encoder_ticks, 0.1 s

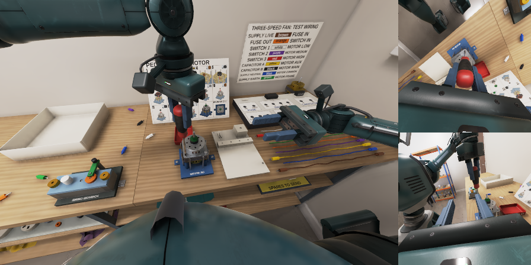R joints 90 92 -106 119 -1 63 -105, 326 -215 240, 0 100 0, 100 0 0, 48. L joints 118 13 -94 98 117 -89 34, 378 -13 253, 1 0 -100, 75 66 1, 29. Torso joints 382. Base. Head -10 45. Camera 109 -13 472, 70 -12 -71, -17 -99 0
3077,3097,847,3399,2041,2767,853,48,3386,2201,975,3157,3374,1035,2434,29,382,0,0,2048,1940,2560

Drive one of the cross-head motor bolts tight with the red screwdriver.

3076,3096,845,3398,2041,2768,850,48,3345,2210,1011,3163,3346,1010,2116,0,383,0,0,2048,1941,2560
